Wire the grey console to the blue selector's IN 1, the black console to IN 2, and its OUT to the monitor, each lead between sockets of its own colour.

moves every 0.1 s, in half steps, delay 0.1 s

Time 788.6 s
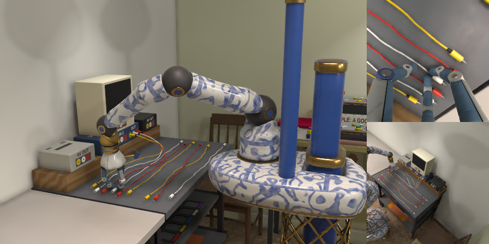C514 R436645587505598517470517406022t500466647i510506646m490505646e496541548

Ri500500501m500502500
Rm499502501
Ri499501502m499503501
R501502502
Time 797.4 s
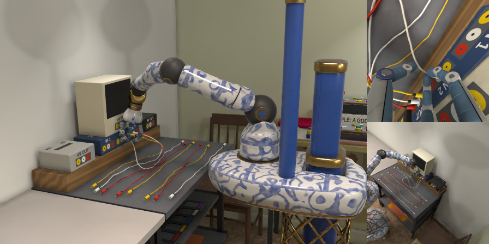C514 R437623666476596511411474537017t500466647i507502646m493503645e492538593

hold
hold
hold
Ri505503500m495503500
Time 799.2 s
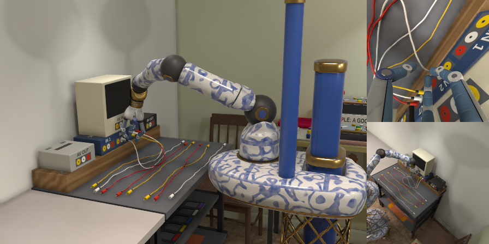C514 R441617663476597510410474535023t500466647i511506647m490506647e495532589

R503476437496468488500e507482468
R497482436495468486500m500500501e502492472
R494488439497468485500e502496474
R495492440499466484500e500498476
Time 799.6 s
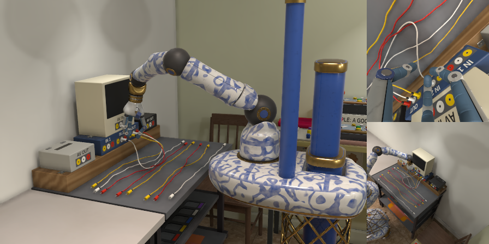C514 R441612649483598503402483513022t500466647i511506647m490505647e496528582

R496494442499466484500e499500477
R496496445499468484500e499502477
R496500445501468484500e499504474
R499502445501468484500e500504471
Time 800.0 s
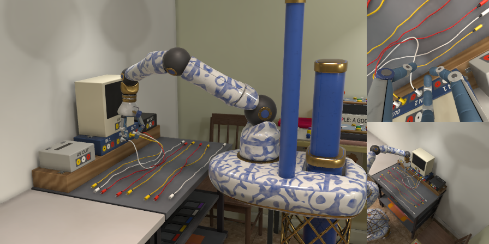C514 R441611637494600500401494488022t500466647i511506647m490505647e496529576

R499500445501466484500e498504470
R498502448503468486500e500504468
R500504447505468487500
R501504446505468487500
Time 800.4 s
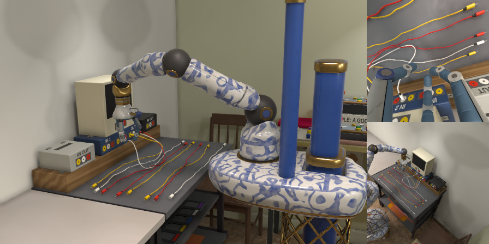C514 R441612625505600502407506463022t500466647i511506647m490505647e496529569

R500504444505468489500
R500506444505466489500
R502508443506464491500
R502510443505466494500e513498455
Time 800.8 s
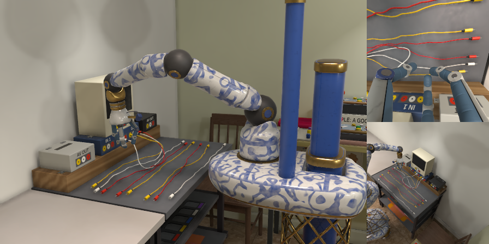C514 R441613612512599509421515441022t500466647i511506647m490505647e498529560

R504510442502466496500e517496457
R502512440500464500500e520490462
R503514437500464500500
R502516436500464500500
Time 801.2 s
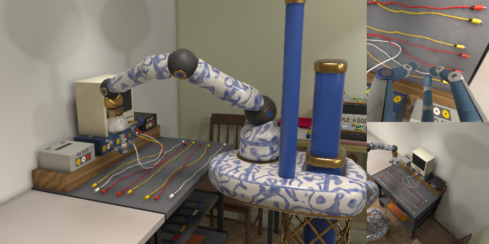C514 R442616599510598514440517422022t500466647i511506647m490505647e503527551

R502520436500466500500
R500522437500466500500
R497528439499468498500
R493534444499470498500e505512475
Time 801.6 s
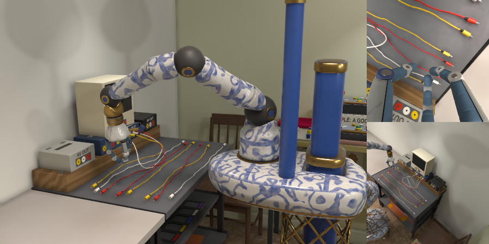C514 R442620585506598517463518409022t500466647i511506647m490505647e506526545

R489540456500478500500e499520477
R488542465498488501500e491524484
R487536475498494501500
R492528481
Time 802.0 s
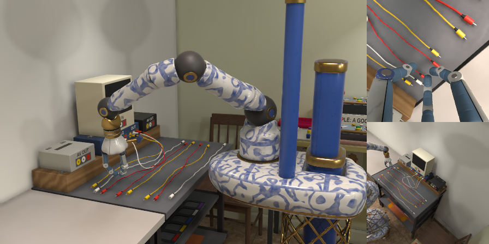C514 R440629575505598517476517404022t500466647i511506647m490505647e505531541

R498514489
R498504497
R500500500
hold
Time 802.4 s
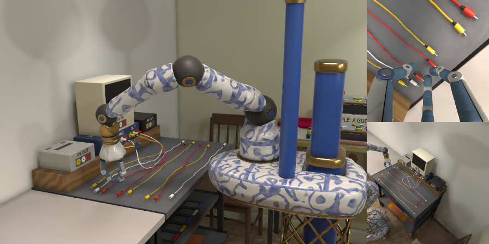C514 R439632573504599517477517404022t500466647i511506647m490505647e504532541

hold
hold
R504512509500504500500
R510528518500508500500
R514536520500508500500
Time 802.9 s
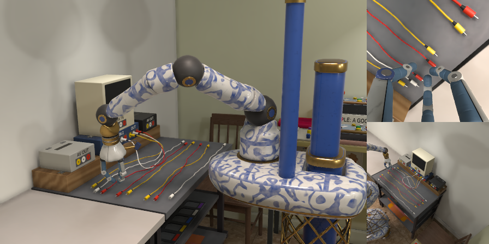C514 R439634575505599517475517405022t500466647i511506647m490505647e503533541

R514536520500506500500
R509534513500504500500
R505532507
R502524503
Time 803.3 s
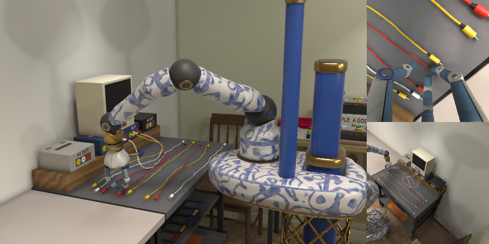C514 R442642578505599516471517406022t500466647i511506647m490505647e501536542

R501518502
R500510500
Rm499501500
Ri499501500m498502500
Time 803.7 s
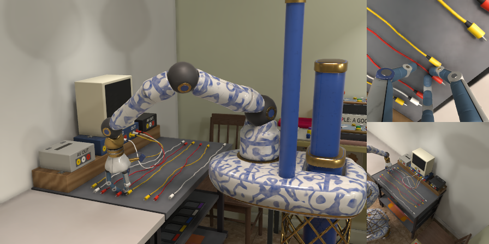C514 R442645578505599516471517406021t500466647i511505646m491505646e500537543

Rm498504500
Ri498502501m498505501
Ri499502502
Ri499503502m498505502
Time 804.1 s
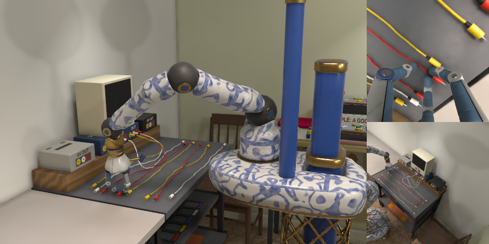C514 R442645578505599516471517406022t500466647i509505646m489507646e500537543

Ri500503502m499503502
hold
hold
Ri501500499m500497500
Ri502501499m501496500
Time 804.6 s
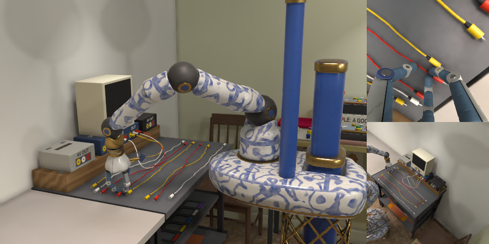C514 R442645578505599516471517406022t500466647i509506647m490508647e500537543

Ri504502499m501494499
Ri503502499
Ri502503500m498497500
Ri501503502m496501501
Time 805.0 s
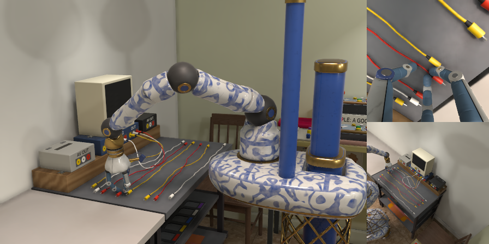C514 R442645578505599516471517406021t500466647i511506645m491502646e500537543

hold
R500500500i498499502m499506502
Ri494496500m509500496
Ri487493492m515497492
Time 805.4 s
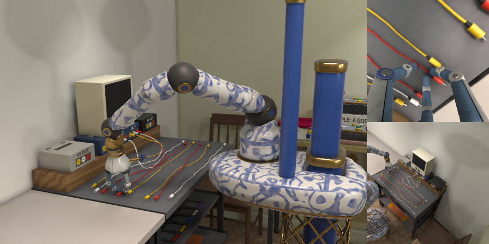C514 R442645578505599516471517406022t500466647i510506646m490504646e500537543

Ri489494492m513494492
Ri491497494m510496495
Ri492501496m509499496
Ri493502497
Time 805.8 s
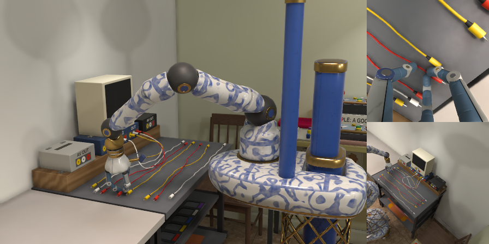C514 R442646578505599516471517406017t500466647i508501644m493501644e500537543

Ri493503497
Rm508498496
hold
hold
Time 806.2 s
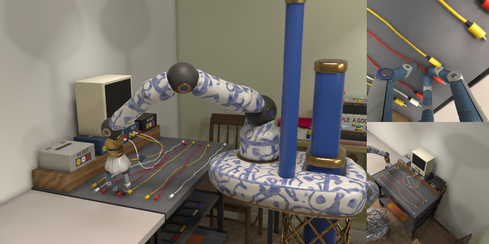C514 R442646578505599516471517406017t500466647i509503645m494502644e500537543

R500478500e509494492
R502454503500502500500e515478494
R505436518498512501500e514466510
R508426536497522499500
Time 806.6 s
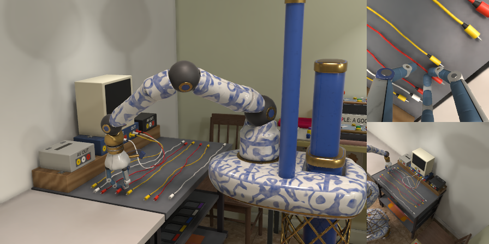C514 R442639579505599516469517406017t500466647i509504645m494502644e503533543

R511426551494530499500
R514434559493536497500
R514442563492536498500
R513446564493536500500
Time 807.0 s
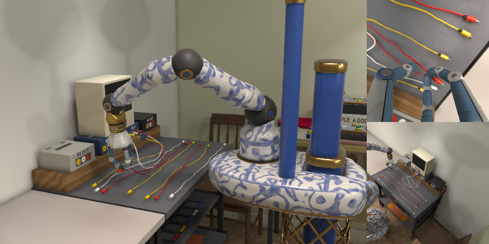C514 R445623590509599510448513416017t500466647i509504645m494502644e504525551

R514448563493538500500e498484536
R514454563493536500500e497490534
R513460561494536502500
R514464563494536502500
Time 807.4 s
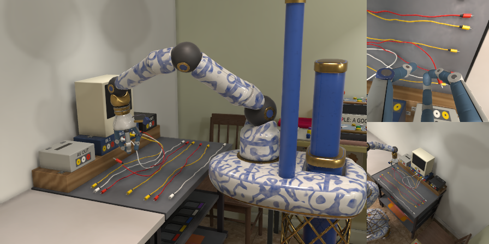C514 R448612604510600502426508433014t500466647i506506643m497499642e504522559

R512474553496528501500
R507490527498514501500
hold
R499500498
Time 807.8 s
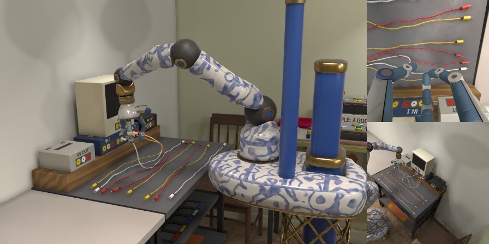C514 R450608613509600498416506447015t500466647i506506644m497499642e503521564

hold
hold
Ri504500503m496505504
Rm493507504
hold
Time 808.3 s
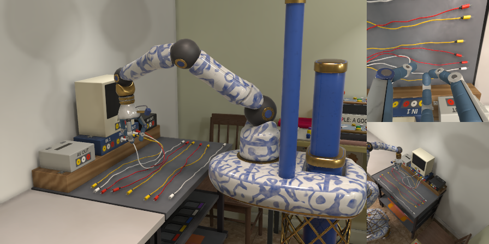C514 R449608613509600498416506446017t500466647i508507645m495500644e503521564

hold
hold
hold
hold
hold
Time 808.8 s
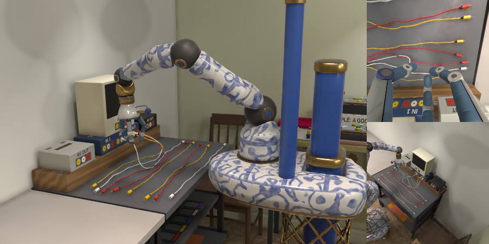C514 R449608613509600498416506446022t500466647i510506647m490506646e503521564

hold
R489498481502496499500
R478500457503490498500
R467510438506482498500
R461522430508478497500
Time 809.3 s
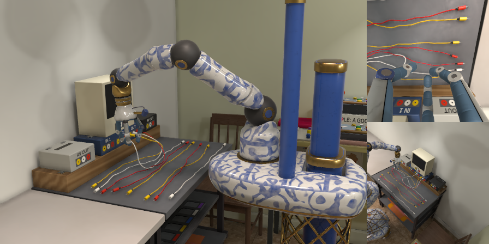C514 R445609604510600501420508440022t500466647i510506647m490506646e503522560

R461536425509476496500e488536455
R462546427509474499500e485542454
R468554439509476499500
R475558454506480498500
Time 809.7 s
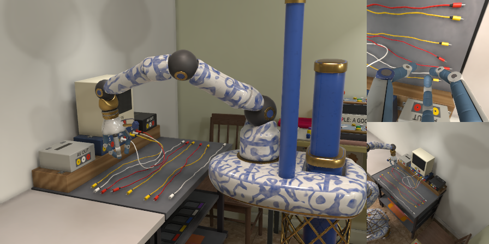C514 R437619589511599510433515427022t500466647i510506647m490506646e500531551

R484556470504484499500
R492552481503488501500
R494542487
R495532493501498502500
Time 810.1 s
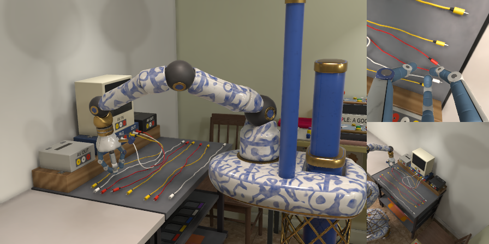C514 R434630584511598514440517422022t500466647i510506647m490506646e498538548

R498516497
hold
hold
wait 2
R511512505
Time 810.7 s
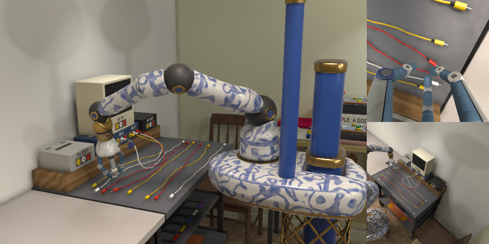C514 R434632584510598514440517422022t500466647i510506647m490506646e497538548

R520528511e500506493
R521534512e500508493
R520536511500498500500e498508497
R513534508
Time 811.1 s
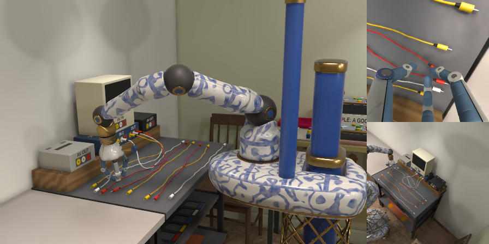C514 R438638586510599514440517422022t500466647i510506647m490506646e497540547

R508530504
R504524502
R501518502
R500510500
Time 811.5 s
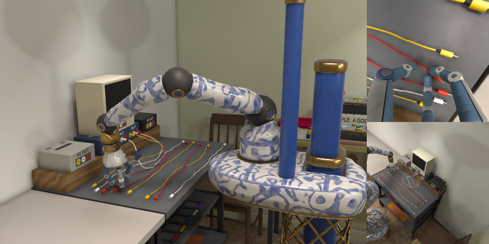C514 R439645587510599514441517421022t500466647i510506647m490506646e496542547

hold
Ri501500501
Rm501502501
Ri502501502m501502502
Ri503501502m501503502
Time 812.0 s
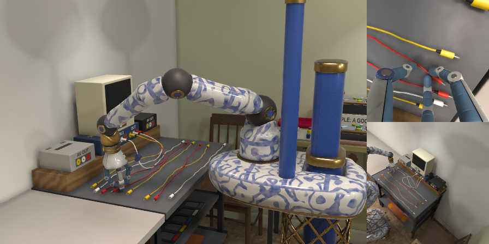C514 R439645587510599514441517421021t500466647i510505646m490505646e496542547

Ri503502502m501504502
hold
hold
hold
R502504499
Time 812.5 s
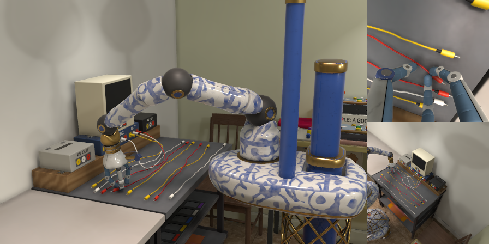C514 R439645587510599514441517421021t500466647i510506647m491506647e496542547

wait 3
Ri490494494m509495495
Ri487493492m511493493
hold
R501500502i491498496m508498496
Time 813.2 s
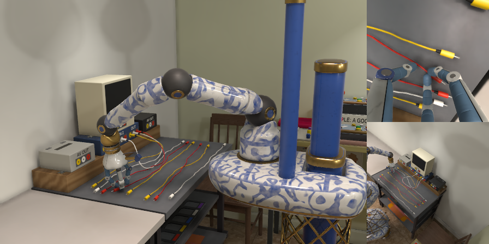C514 R439645586510599514441517421017t500466647i508501645m492501646e496542547

Ri492500497m508500497
Ri493501498m508501497
Rm508500496
Ri493500497m508498496
